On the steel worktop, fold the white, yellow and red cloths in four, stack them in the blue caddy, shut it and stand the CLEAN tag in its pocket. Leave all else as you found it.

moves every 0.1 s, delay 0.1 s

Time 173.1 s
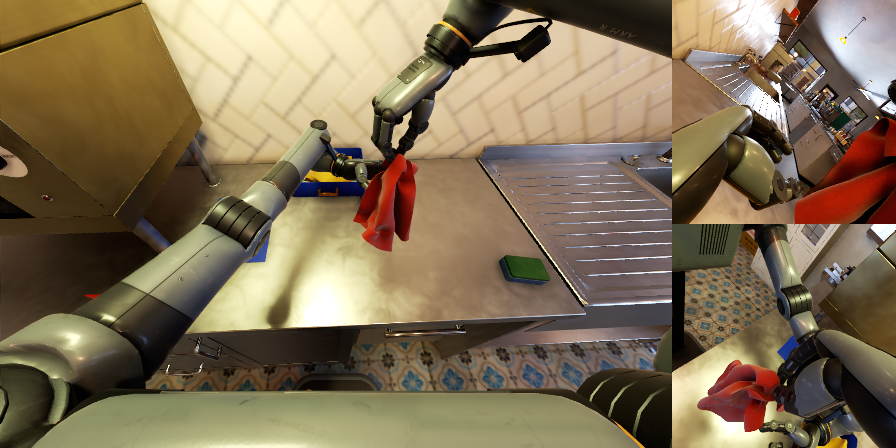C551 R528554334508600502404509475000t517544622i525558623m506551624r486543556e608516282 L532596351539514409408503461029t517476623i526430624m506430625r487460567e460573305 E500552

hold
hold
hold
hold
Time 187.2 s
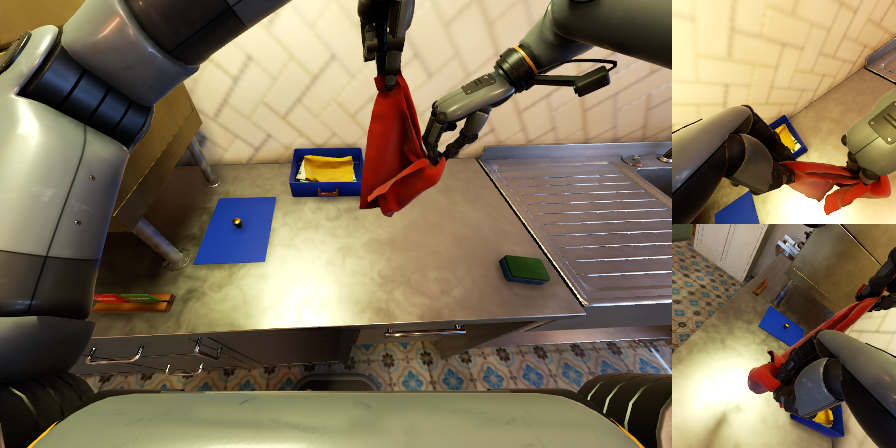C551 R551560341500600500400500509000t518544622i525558623m506551624r486543556e619519265 L523532349514598482496483402000t514462624i524450624m506451625r486457556e437522308 E500552

hold
hold
hold
hold
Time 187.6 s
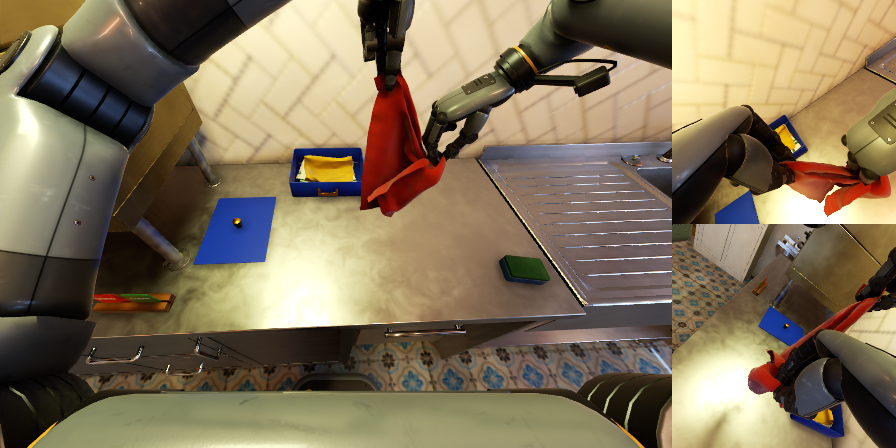C551 R551560341500600500400500509000t518544622i525558623m506550624r486543556e619519265 L523532349514598482496483402000t514462624i524450624m506451625r486457556e437522308 E500552

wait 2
Rt503524488
Rt502515493i500495498m500493495r500499503
Rt500498499i500502500m500506499r500499505
Rt499485502i501507502m500514501r500497507
Rt498482502i501507501m500515501r500498507
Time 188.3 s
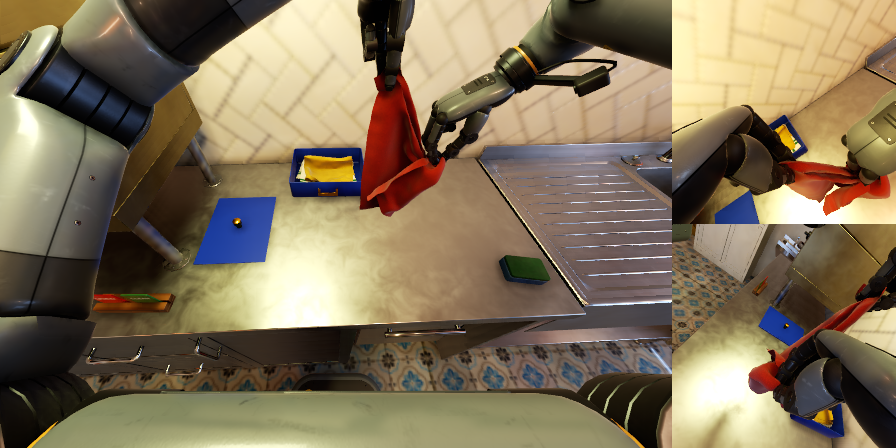C551 R551560341500600500400500509000t519544621i525560623m506552623r487542559e619519265 L523532349514598482496483402000t514462624i524450624m506451625r486457556e437522308 E500552

Rt498485502i501506501m500511501r500500506 L500499500
Rt499494501i500502500m500504500r500501503
Rt500499500
R501498500t500498500i500502500m500502500
